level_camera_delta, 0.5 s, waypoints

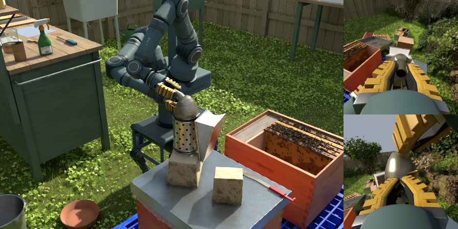R 23 694 1326, 40 -21 -89, -91 -1 -40, 0. L 4 613 1294, 82 32 -46, -49 0 -87, 16. Camera 1620, -1 48 88, 100 2 0

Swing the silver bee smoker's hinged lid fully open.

R500509499502500500501 L505493497501499504492
